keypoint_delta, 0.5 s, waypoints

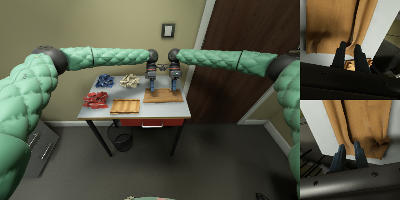R 160 554 634, 2 89 -45, -6 45 89, 19. L 14 554 625, 3 89 -44, 6 -45 -89, 19. Base. Head 0 46. Camera 1418, 0 73 69, 100 0 0

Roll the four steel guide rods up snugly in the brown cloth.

R535495469498543602489508609 L468499498490542602494507610 B500500500
